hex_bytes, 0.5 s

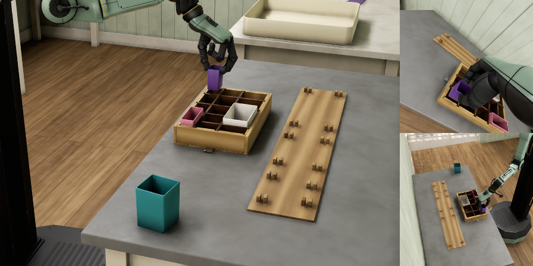R 61 618 1794, 0 100 0, 96 0 -29, 33, tips 19 29 149, 31 81 150, 8 81 150, -14 51 68. Base. Camera 748, 1 42 91, 100 -2 0

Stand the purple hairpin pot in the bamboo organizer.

80E7E88887DD81381CD7C800800800800800800800800800800800800800800800
